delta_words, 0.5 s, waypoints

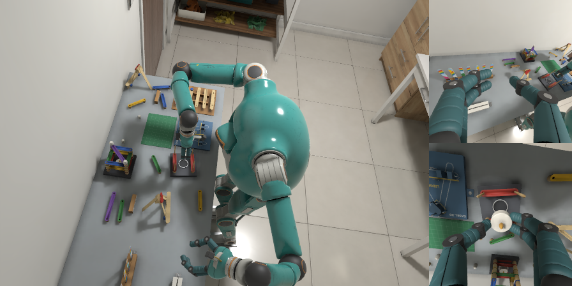R 46 1294 848, 0 100 0, 8 0 -100, 29, tips 0 -23 145, 12 24 146, -12 22 146. L 72 1051 324, -73 54 41, 39 -15 91, 30, tips 0 24 146, 12 -23 147, -12 -23 147. Base. Camera 1421, 11 81 57, 99 -14 0

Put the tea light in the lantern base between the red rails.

R down 26 away 2 tipaway 0 close 15t500505499i500496499m500496499 L right 0 close 1t500500500i500501500m500501500
